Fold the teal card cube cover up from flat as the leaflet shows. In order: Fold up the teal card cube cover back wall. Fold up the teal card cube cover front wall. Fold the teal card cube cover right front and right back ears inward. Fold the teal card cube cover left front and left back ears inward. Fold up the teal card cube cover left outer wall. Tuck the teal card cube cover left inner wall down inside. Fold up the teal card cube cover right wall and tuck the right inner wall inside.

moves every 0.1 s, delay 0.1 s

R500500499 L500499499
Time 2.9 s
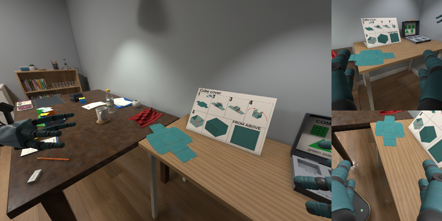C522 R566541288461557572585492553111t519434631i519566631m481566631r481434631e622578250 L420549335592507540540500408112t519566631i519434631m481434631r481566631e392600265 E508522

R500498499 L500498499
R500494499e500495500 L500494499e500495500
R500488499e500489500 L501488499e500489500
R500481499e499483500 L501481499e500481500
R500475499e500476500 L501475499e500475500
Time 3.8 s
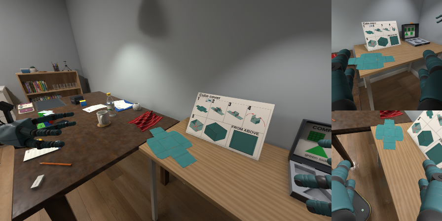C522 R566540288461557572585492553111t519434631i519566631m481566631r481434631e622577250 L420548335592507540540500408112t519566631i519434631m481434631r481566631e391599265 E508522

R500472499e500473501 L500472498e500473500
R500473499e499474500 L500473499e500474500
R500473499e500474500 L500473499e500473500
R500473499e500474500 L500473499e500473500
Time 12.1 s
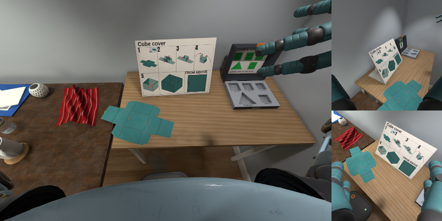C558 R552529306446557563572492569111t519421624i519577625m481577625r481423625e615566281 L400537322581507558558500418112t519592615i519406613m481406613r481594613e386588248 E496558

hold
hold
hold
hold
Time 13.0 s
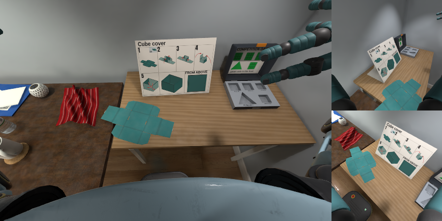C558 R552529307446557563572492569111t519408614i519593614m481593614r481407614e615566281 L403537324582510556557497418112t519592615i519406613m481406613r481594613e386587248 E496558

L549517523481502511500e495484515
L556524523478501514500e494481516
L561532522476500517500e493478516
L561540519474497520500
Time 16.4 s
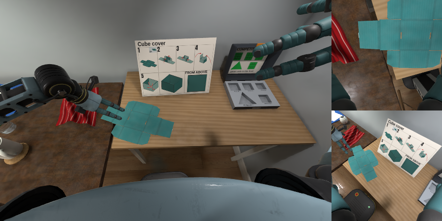C558 R550530308446561558572497570111t519411618i519589617m481589617r481411617e618563277 L432611321507597523596500473112t519587618i519410617m481410617r481590616e376556253 E496558

R486520523477508505500t500507504i500487508m500487508r500513508 Lt500491506i500511507m500511507r500489507
R487522524477510505500t500509506i500491506m500491506r500509506 Lt500491506i500511507m500511507r500489507
R488525524477512505500t500503502i500496502m500496502r500504502 Lt500491505i500511506m500511506r500488506
R489527523478513504500t500516507i500478508m500478508r500522508 Lt500494503i500505503m500505503r500495503
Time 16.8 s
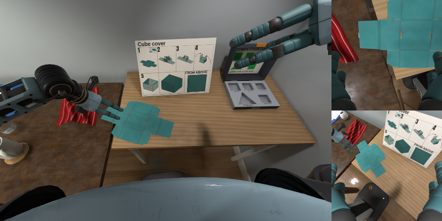C558 R545537315447572545576517563111t519420623i519578624m481578624r481421624e620557275 L432611321507597523596500473112t519576625i519422624m481422624r481578624e376556253 E496558

R489529522478515503500t500511507i500488507m500488507r500512507 Lt500492503i500511504m500511504r500489504
R489531521479516502500t500511506 Lt500483505i500525507m500525507r500475507
R490532521480517502500t500508503i500491502m500491502r500509502 Lt500498501i500504502m500504502r500497502
R490533519481518501500t500510500i500494500m500494500r500506500 Lt500503500i500496500m500496500
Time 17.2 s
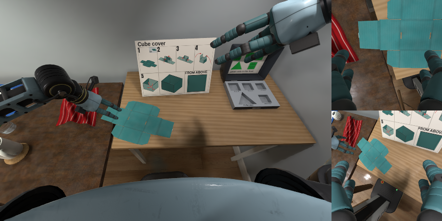C558 R542546322450579534583533545111t519433630i519565631m481565631r481435631e617557280 L432611321507597523596500473111t519564630i519437631m481437631r481563631e376556253 E496558

R490534518481519500500t500511500i500490500m500490500r500510500 Lt500510497i500487496m500487496r500513496
R489535517482520499500t500506501i500491502m500491502r500509502
R488536516483520499500t500515502i500476502m500476502r500524502
R487537515484520498500t500504500i500492499m500492499r500508499
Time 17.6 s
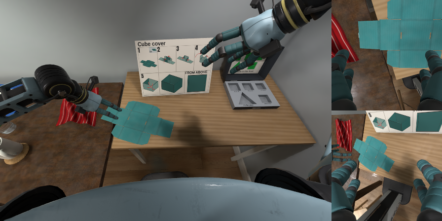C558 R539556328455586526589541519094t519445631i519555632m481555632r481445632e613560285 L432611321507597523596500473112t519570629i519431629m481431629r481569629e376556253 E496558

R486538513484521497500t500506499i500495498m500495498r500505498
R485538513485522496500t500499499i500503499m500504499r500497499
R484538512486522496500t500511499i500486499m500486499r500514499
R483538511487522495500t500508499i500497499m500497499r500503499
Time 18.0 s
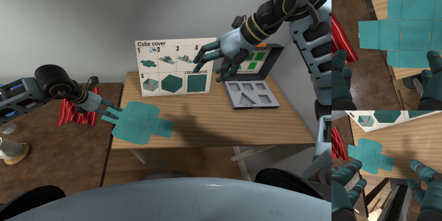C558 R535568333463591519592539492076t519453632i519545632m481545632r481455632e608563290 L433611321507597523596500473112t519571628i519429628m481429628r481570628e376556253 E496558

R481538511487522494500t500511499i500493499m500490499r500507499
R480539511488523494500t500505500i500495500m500495500r500505500e479505517
R479539511489523493500t500510500i500489500m500490500r500511500e477502518
R478539511490523493500t500506500i500491499m500492499r500509499
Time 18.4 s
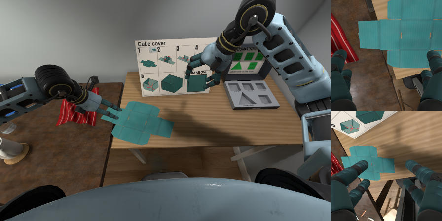C558 R529581337472595513588531465056t519464631i519537631m481536631r481463631e602565295 L433611321507597523596500473112t519571628i519429628m481429628r481571628e376556253 E496558

R478538511490523492500t500514497i500480495m500480495r500520495
R477538511491523492500t500505500i500495500m500495500r500505500
R477539512491524492500t500508501i500493501m500493501r500507501
R477540512492524492500t500507502i500499502m500499502r500501502
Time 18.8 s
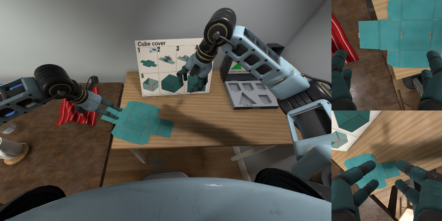C558 R523593341483598508579518441029t519476629i519521629m481521629r481479629e593567301 L433611321507597523596500473112t519571628i519429628m481429628r481571628e376556253 E496558

R478540513492524492500t500508501i500497501m500497501r500503501 L501500499
R478540513493524492500t500505500i500496500m500496500r500504500 L503504499
R479540513493524492500t500503500i500495500m500495500r500505500 L506509500500500501500
R480540514493524493500t500503499i500497499m500497499r500503499 L508517502
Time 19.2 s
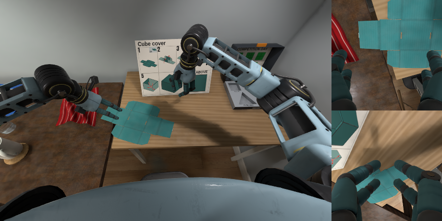C558 R516606345493600501561505421019t519484631i519519631m481519631r481481631e582570305 L433611321507597523596500473112t519571628i519429628m481429628r481571628e376556253 E496558

R482540514493525494500t500509497i500489496m500489496r500511496 L509525504500500502500
R484540515493525494500t500503499i500497499m500496499r500503499 L506533505
R485539515494525495500t500505498i500491497m500491497r500509497 L501537505
R487535514495523496500t500495501i500503502m500504502r500497502 L497538504500499500500
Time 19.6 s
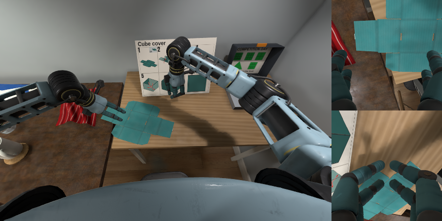C558 R510618350500600493538494408005t519490629i519511629m481511629r481489629e571573307 L435618322505597523596501473112t519571628i519429628m481429628r481571628e377559256 E496558

R490531512496521497500 L496535503501499499500
R493525509497518498500t500495502 L497528502
R495519507498514499500i500503501r500497501 L499521501501500499500
R498511505499509500500
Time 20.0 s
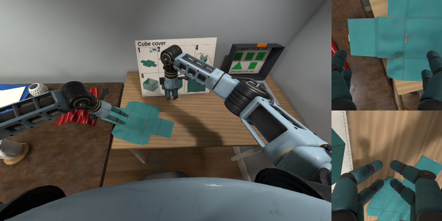C558 R507629354502599487515487402011t519486630i519513630m481514630r481487630e561574307 L434629323505597523596501474112t519571628i519429628m481429628r481571628e378562257 E496558

hold
R500502500
R501500499 L501500499
hold
